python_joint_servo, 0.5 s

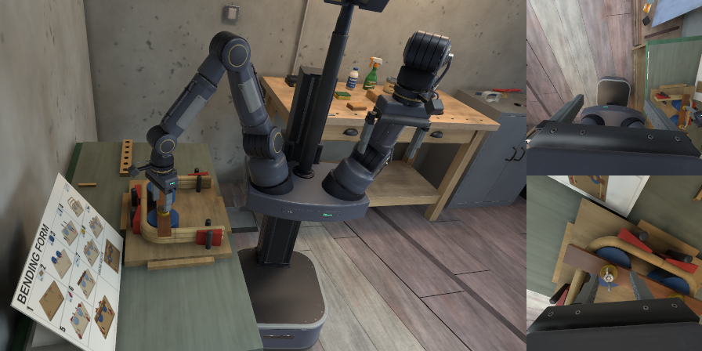R joints 30 12 -33 114 -5 39 -9, 222 -515 879, 0 0 -100, -76 -65 0, 56. L joints -41 35 -3 41 -15 115 33, 446 21 1259, 0 0 -100, 0 -100 0, 110. Torso joints 496. Base. Camera 1125 -388 1601, -83 16 -54, 9 98 16
right.servo_j([0.532, 0.203, -0.573, 1.983, -0.086, 0.681, -0.152])
right.gripper.move(0.056)
left.servo_j([-0.713, 0.615, -0.053, 0.723, -0.268, 2.011, 0.578])
left.gripper.move(0.110)
torso.move(0.496)
base.move(0.000, 0.000, 0.000)

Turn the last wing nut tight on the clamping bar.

right.servo_j([0.647, 0.247, -0.566, 1.875, -0.002, 0.734, -0.308])
left.servo_j([-0.714, 0.614, -0.053, 0.725, -0.269, 2.010, 0.578])
